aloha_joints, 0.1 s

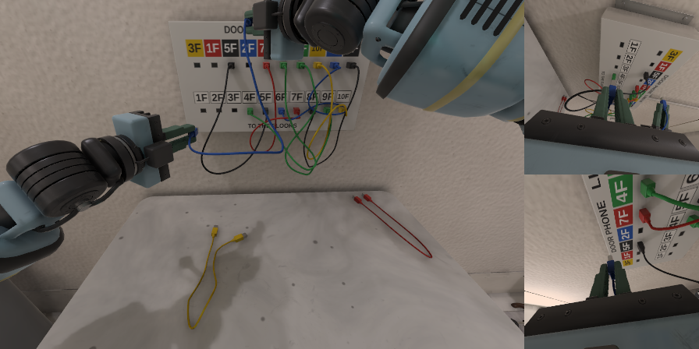R joints 144 17 -80 75 48 -34 -38, 722 38 1241, 83 56 -1, -1 0 -100, 12. L joints 95 46 -43 119 -150 48 132, 643 164 1056, 90 -44 -5, 4 -5 100, 12. Torso joints 284. Base. Head 2 31. Camera 240 4 1208, 86 3 -51, 3 -100 0
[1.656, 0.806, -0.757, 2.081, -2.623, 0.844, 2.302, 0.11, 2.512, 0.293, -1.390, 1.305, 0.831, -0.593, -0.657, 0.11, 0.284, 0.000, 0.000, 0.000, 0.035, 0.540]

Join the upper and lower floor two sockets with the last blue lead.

[1.669, 0.701, -0.765, 1.907, -2.686, 0.743, 2.283, 0.00, 2.419, 0.278, -1.395, 1.284, 0.720, -0.534, -0.619, 0.00, 0.284, 0.000, 0.000, 0.000, 0.035, 0.540]
